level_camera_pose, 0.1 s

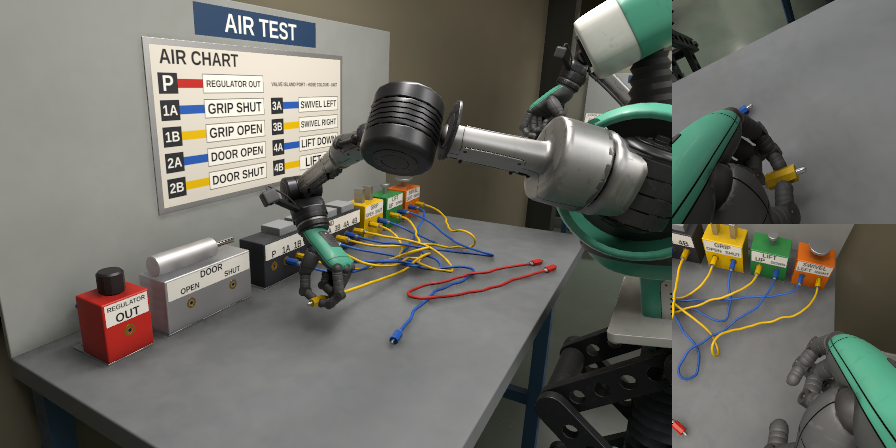R 526 121 1263, -7 90 -44, -65 29 70, 20, tips 16 22 106, 17 72 108, 6 43 74, -10 40 66, -22 40 59. L -33 366 784, -22 95 -21, -80 -6 60, 1, tips 17 -35 105, 19 -57 107, 6 -45 62, -10 -42 56, -22 -42 51. Base. Camera 404, 0 27 96, 100 0 0
R632530566493590456435529570020t500500500i500500500m500500500r500500500l500500500 L492592446478595479420494560001t500500500i500500500m500500500r500500500l500500500 B500500500

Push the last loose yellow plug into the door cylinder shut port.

R632530566493590456435529570021t500499500 L488591439476595482423493563001t504478486i505522485
